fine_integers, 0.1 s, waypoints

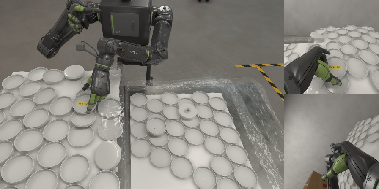R 411 -86 480, 44 89 15, 90 -44 -3, 96, tips 15 -12 123, 21 106 124, 4 106 125, -13 107 122, -28 104 102. L 669 -56 271, 16 -54 -82, -91 -40 9, 72, tips 15 12 123, 15 -106 123, 6 -44 74, -10 -41 66, -21 -39 60. Camera 1166 217 880, -67 -7 -74, -11 99 1
41095,-8642,48005,-14095,-8508,-16062,9600,1493,-1201,12307,2112,10563,12425,394,10631,12533,-1256,10666,12163,-2816,10434,10224,66902,-5619,27061,22599,-14356,6255,7153,1476,1184,12279,1523,-10586,12342,607,-4351,7428,-974,-4056,6569,-2100,-3898,5960

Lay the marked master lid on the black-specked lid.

41066,-8590,48020,-14091,-8535,-16071,9600,1492,-1200,12307,2112,10562,12425,393,10631,12533,-1256,10666,12164,-2816,10434,10224,67015,-6210,25735,22685,-14226,6223,7169,1488,1230,12300,1520,-10696,12394,609,-4357,7367,-976,-4056,6583,-2153,-3893,5899
